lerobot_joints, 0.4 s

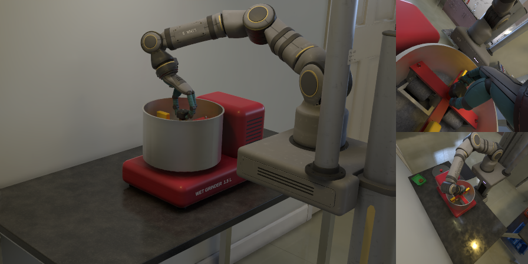R joints 15 62 52 68 152 -104 31, 453 99 230, -1 0 -100, -100 -7 1, 32, tips 14 17 105, 20 61 106, 5 62 106. Torso joints 586. Base. Camera -679 1227 731, 65 -69 -33, -72 -70 4
{"j1.pos": 15.1, "j2.pos": 61.7, "j3.pos": 52.4, "j4.pos": 67.6, "j5.pos": 151.6, "j6.pos": -103.9, "j7.pos": 30.9, "grip.pos": 40, "thumb_x.pos": 13.8, "thumb_y.pos": 16.7, "thumb_z.pos": 104.8, "index_x.pos": 20.2, "index_y.pos": 61.2, "index_z.pos": 105.9, "middle_x.pos": 5.1, "middle_y.pos": 61.9, "middle_z.pos": 105.8, "t1.pos": 586.2, "forward.pos": 0.0, "left.pos": 0.0, "turn_left.pos": 0.0}

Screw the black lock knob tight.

{"j1.pos": 41.6, "j2.pos": 67.7, "j3.pos": 72.3, "j4.pos": 84.8, "j5.pos": 153.4, "j6.pos": -78.5, "j7.pos": 82.2, "grip.pos": 22, "thumb_x.pos": 15.5, "thumb_y.pos": 37.6, "thumb_z.pos": 99.6, "index_x.pos": 18.2, "index_y.pos": 48.3, "index_z.pos": 102.9, "middle_x.pos": 5.1, "middle_y.pos": 49.6, "middle_z.pos": 102.2, "t1.pos": 587.0, "forward.pos": 0.0, "left.pos": 0.1, "turn_left.pos": 0.0}
